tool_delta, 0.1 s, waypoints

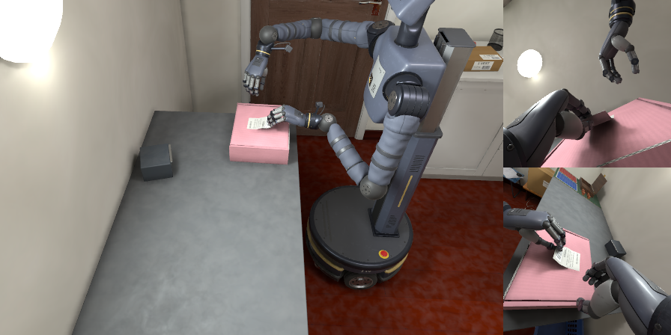R 38 912 1385, 1 100 -3, -48 -2 -88, 34, tips 15 22 124, 21 71 125, 4 71 125, -12 72 122, -27 74 109. L 89 966 1254, -81 56 17, 57 82 3, 0, tips 15 -43 123, 20 -54 124, 4 -55 125, -12 -50 121, -28 -52 109. Base. Camera 1879, 1 70 71, 100 -1 0

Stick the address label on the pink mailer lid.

R504517507501500500503t500498500i500500500m500500500r500501500l500502500 L500500500t500495498i500506497m500504497r500500500l500499500 B500500500
